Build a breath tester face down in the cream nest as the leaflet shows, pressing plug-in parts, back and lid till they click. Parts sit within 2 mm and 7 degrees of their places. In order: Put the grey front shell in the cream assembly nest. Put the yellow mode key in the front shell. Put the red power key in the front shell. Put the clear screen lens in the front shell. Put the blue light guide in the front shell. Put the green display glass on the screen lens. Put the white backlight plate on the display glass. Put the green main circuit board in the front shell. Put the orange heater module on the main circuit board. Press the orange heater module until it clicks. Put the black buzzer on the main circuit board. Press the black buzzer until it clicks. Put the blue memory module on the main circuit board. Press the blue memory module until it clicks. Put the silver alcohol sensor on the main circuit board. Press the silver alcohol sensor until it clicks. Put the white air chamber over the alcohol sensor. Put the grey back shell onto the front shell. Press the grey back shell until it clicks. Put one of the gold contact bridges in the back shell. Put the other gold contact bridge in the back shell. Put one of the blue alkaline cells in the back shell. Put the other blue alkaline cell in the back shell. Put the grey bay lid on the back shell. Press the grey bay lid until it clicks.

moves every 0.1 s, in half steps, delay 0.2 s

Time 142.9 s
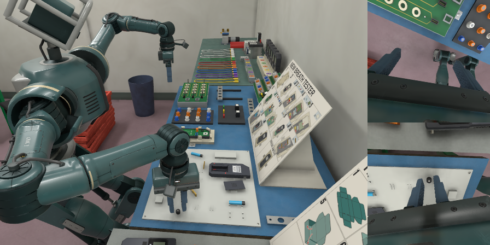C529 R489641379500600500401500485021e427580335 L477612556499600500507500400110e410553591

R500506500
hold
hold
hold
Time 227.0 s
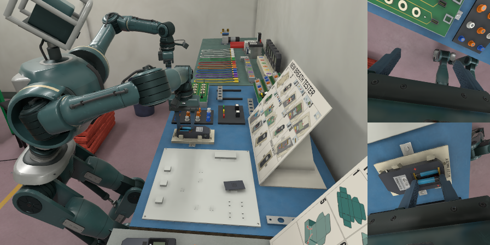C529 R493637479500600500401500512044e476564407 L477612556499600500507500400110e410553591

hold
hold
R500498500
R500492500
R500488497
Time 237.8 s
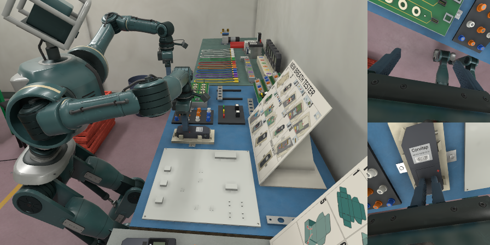C529 R493637477501600501489501401013e477570403 L476612555500600500507500400110e410553591

R507488499e497486500
R513474499
R508476500
hold
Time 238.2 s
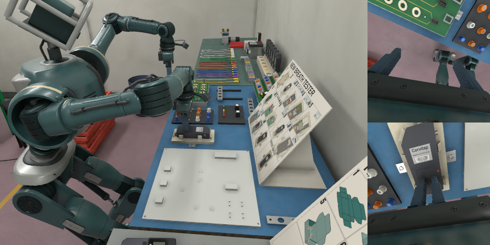C529 R494636476499600500489500401013e477569403 L477613556499600500507500400110e410553591

hold
hold
R500482500500500500540
R500460500500500500540
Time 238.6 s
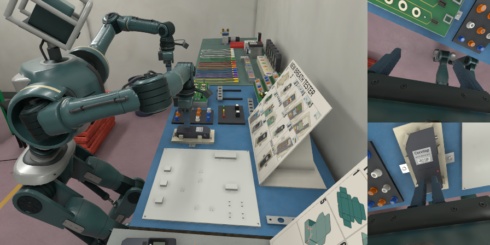C529 R495633476500600500489500401013e476568403 L477612556499600500507500400110e410553591

R497438497500500500540
R493424487500500500540
R482412470500500500540
R469412449500500500536
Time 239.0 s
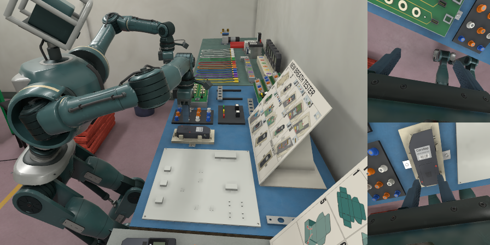C529 R494623476500600500489500401040e475564403 L477612556499600500507500400110e410553591

R461432429
R455458418
R455480424e470486422
R461494432
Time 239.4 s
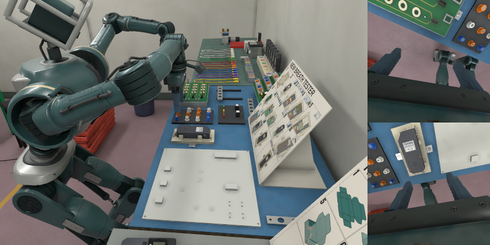C529 R487606463500600501489501401076e471556391 L477612556499600500507500400110e410553591

R470504448
R479510462
R489508480
hold
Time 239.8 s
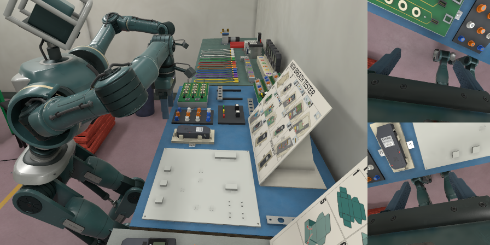C529 R480605450500600501489501401081e465554376 L477612556499600500507500400110e410553591

hold
hold
hold
hold
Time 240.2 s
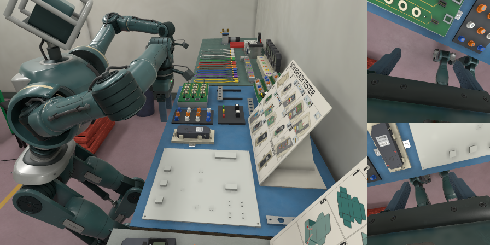C529 R479605448500600500489500401081e464555374 L477612556499600500507500400110e410553591

hold
hold
hold
hold
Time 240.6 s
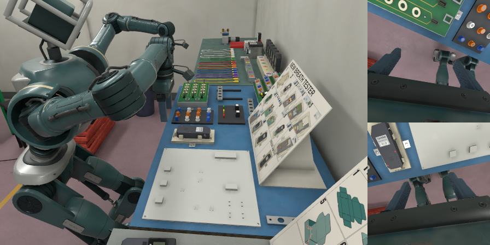C529 R479605448500600500489500401081e464555374 L477612556499600500507500400110e410553591

hold
hold
hold
hold
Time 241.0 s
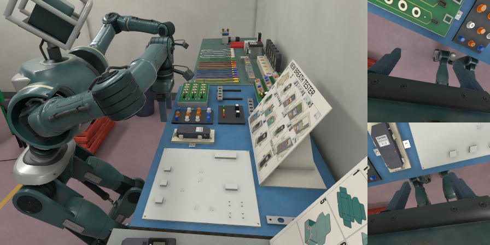C529 R479605448500600500489500401081e464555374 L477612556499600500507500400110e410553591

done
